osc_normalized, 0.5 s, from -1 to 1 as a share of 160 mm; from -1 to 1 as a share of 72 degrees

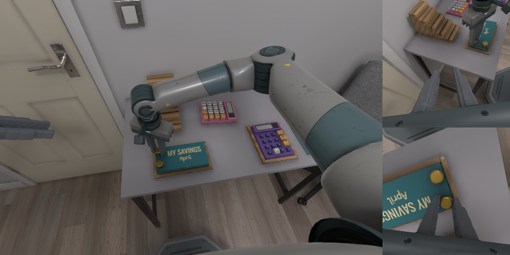R 500 48 49, 0 0 -100, 48 88 0, 25. L 501 333 244, 35 -61 -71, -87 -50 0, 30. Base. Head -10 53. Camera 129 -10 658, 60 -11 -80, -17 -98 0

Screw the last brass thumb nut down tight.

[0.000, 0.000, 0.000, 0.000, 0.002, -0.826, 1.00, 0.000, 0.000, 0.000, 0.000, 0.000, 0.000, 0.54, 0.000, 0.000, 0.000, 0.000, 0.000]
